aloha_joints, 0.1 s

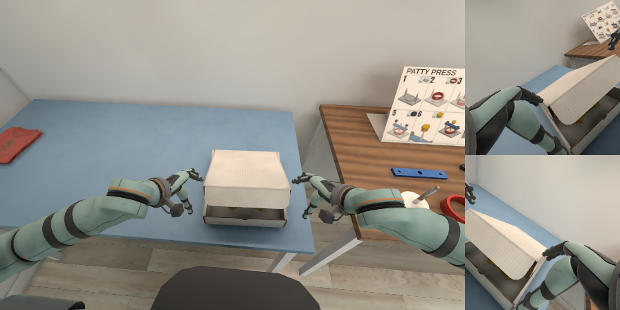R joints 20 64 -45 137 45 -65 90, 348 -154 217, 1 36 -93, 99 15 7, 81, tips 13 -10 103, 18 89 104, 3 89 105. L joints 13 52 -39 140 43 -80 92, 335 133 218, 4 -36 -93, -99 7 -7, 81, tips 13 11 103, 17 -85 105, 3 -89 105. Torso joints 389. Base. Head 5 50. Camera 75 7 716, 63 6 -78, 9 -100 0
[0.220, 0.902, -0.678, 2.443, 0.753, -1.404, 1.613, 1.00, 0.013, 0.011, 0.103, 0.017, -0.085, 0.105, 0.003, -0.089, 0.105, 0.344, 1.111, -0.781, 2.391, 0.780, -1.141, 1.570, 1.00, 0.013, -0.010, 0.103, 0.018, 0.089, 0.104, 0.003, 0.089, 0.105, 0.389, 0.000, 0.000, 0.000, 0.087, 0.872]

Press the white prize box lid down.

[0.319, 0.901, -0.725, 2.444, 0.823, -1.469, 1.542, 1.00, 0.013, 0.011, 0.103, 0.017, -0.088, 0.105, 0.003, -0.089, 0.105, 0.437, 1.115, -0.827, 2.398, 0.848, -1.169, 1.465, 1.00, 0.013, -0.010, 0.104, 0.018, 0.089, 0.105, 0.003, 0.090, 0.105, 0.389, 0.000, 0.000, 0.000, 0.090, 0.872]
